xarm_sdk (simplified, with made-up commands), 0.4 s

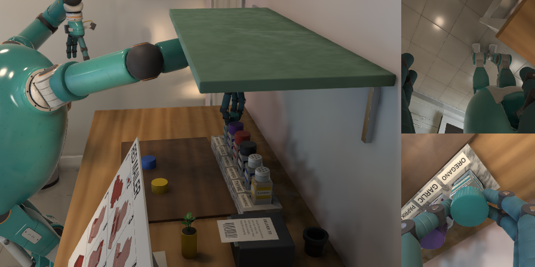R 505 -503 119, -1 1 -100, 92 40 0, 33, tips 0 -25 144, 12 25 146, -12 26 146. L 321 197 195, 0 1 -100, 0 -100 -1, 126, tips 0 75 145, 12 -74 147, -12 -74 147. Base. Camera -344 -1462 617, 56 73 -40, 80 -61 0
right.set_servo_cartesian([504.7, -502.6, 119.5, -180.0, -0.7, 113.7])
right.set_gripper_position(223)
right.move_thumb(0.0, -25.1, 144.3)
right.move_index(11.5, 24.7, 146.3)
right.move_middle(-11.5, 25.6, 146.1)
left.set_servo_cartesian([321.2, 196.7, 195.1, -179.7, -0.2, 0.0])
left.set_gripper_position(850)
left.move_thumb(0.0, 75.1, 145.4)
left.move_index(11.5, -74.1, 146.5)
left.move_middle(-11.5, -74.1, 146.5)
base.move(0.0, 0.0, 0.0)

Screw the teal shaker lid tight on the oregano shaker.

right.set_servo_cartesian([504.7, -502.6, 122.8, -180.0, -0.7, 118.7])
right.set_gripper_position(259)
right.move_thumb(0.0, -28.4, 144.4)
right.move_index(11.5, 27.7, 146.5)
right.move_middle(-11.5, 28.6, 146.2)
left.set_servo_cartesian([321.2, 196.6, 195.3, -179.7, -0.2, 0.0])
base.move(0.0, -0.1, 0.0)
